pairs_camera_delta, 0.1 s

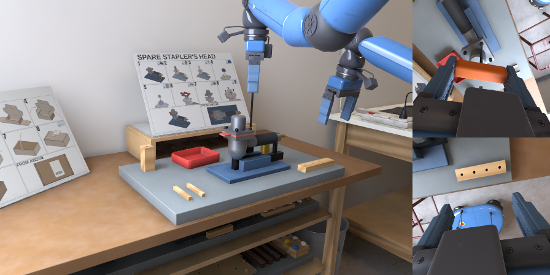R 378 -59 1059, -13 90 42, 83 -13 54, 94. L 130 -144 1003, -2 96 27, -12 26 -96, 75. Base. Camera 419, 2 -96 -27

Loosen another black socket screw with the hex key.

R: position x=+0 y=+0 z=+0 | L: position x=+0 y=+1 z=+1 rotation rx=-0.4 ry=+18.8 rz=+5.7 grip=-10 | base forward=+0 left=+0 turn_left=+0.0
